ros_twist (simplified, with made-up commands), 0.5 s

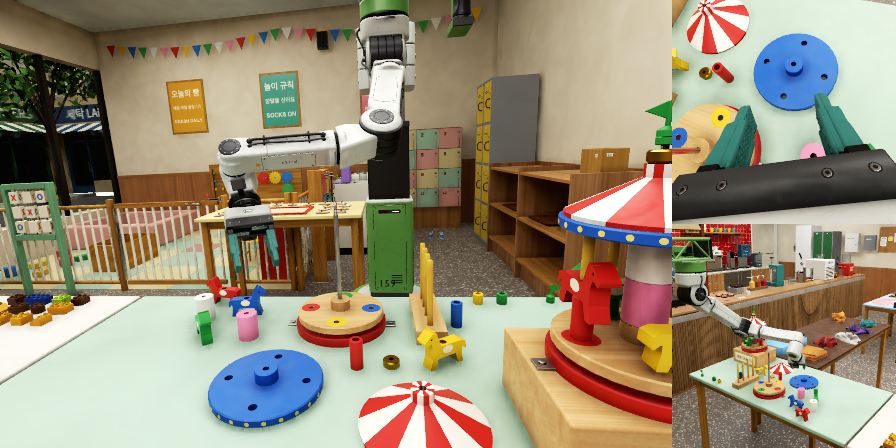R 826 -258 178, 61 35 -71, 49 -87 0, 62. Base. Camera 1475 7 382, -97 -15 -20, -15 99 -5

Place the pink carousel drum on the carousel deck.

twist: {linear: {x: -0.049, y: -0.079, z: -0.154}, angular: {x: 0.00, y: 0.01, z: 0.33}}
gripper: {position: 0.062}
cmd_vel: {linear: {x: 0.000, y: 0.000}, angular: {z: 0.000}}
